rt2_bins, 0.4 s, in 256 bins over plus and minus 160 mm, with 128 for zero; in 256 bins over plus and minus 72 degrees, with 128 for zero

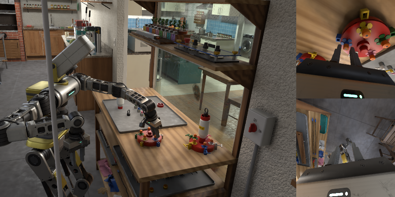R 297 -362 102, 0 0 -100, -50 -87 0, 37. L 613 44 65, 23 21 -95, -69 72 0, 27. Base. Camera 736 -1314 796, -12 93 -35, 99 15 5

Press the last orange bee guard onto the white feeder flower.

0 128 128 128 128 128 128 170 128 129 141 127 128 128 193 128 128 128
